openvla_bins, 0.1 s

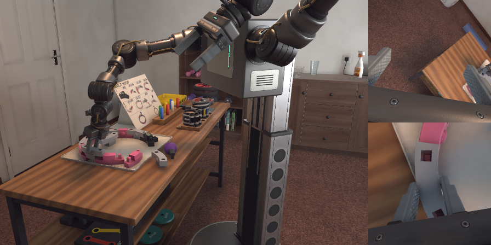R -408 112 1349, -34 81 48, 51 -27 82, 33. L 8 -158 728, -74 67 10, -33 -48 81, 110. Base. Camera 597, 0 -95 -31

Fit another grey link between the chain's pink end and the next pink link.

128 130 129 128 128 128 0 128 128 128 128 128 128 255 128 128 128
